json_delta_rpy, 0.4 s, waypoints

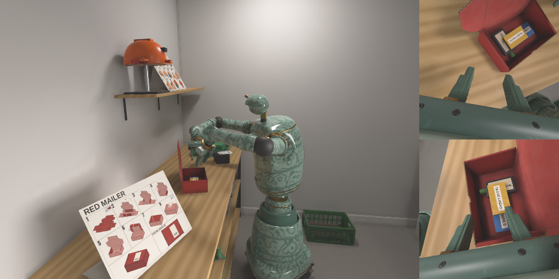R 544 -69 160, 0 64 -76, 100 0 0, 52. L 530 216 221, 28 -42 -86, -74 -67 9, 49. Base. Camera 579 1560 668, -7 -97 -23, -100 8 -3

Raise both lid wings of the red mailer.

{"right": {"position": {"x": 37.9, "y": -82.3, "z": 54.9}, "rotation": {"roll": -0.1, "pitch": 1.6, "yaw": 0.2}, "grip": 0.43}, "left": {"position": {"x": 89.0, "y": 2.7, "z": 18.7}, "rotation": {"roll": -4.6, "pitch": -7.0, "yaw": -33.2}, "grip": 0.40}, "base": {"forward": 0.1, "left": 0.1, "turn_left": 0.0}}
